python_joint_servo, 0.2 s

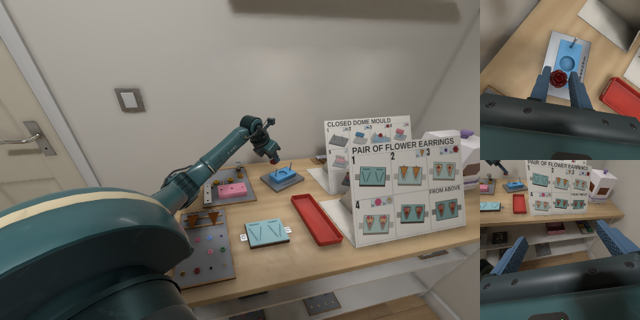R joints -18 50 76 138 -67 82 -32, 299 -342 1128, 77 54 -34, 63 -67 38, 110. L joints 49 42 -20 77 -128 79 -5, 640 393 924, 59 -12 -80, -20 -98 0, 29. Torso joints 334. Base. Head 44 31. Camera 94 63 1285, 62 60 -51, 70 -72 0
right.servo_j([-0.312, 0.878, 1.330, 2.404, -1.170, 1.436, -0.551])
right.gripper.move(0.110)
left.servo_j([0.861, 0.732, -0.346, 1.336, -2.241, 1.376, -0.090])
left.gripper.move(0.029)
torso.move(0.334)
base.move(0.000, 0.000, 0.000)
head.move(0.769, 0.540)

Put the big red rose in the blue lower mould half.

right.servo_j([-0.312, 0.878, 1.331, 2.404, -1.168, 1.436, -0.551])
left.servo_j([0.947, 0.645, -0.402, 1.205, -2.270, 1.328, -0.142])
left.gripper.move(0.020)
head.move(0.766, 0.540)
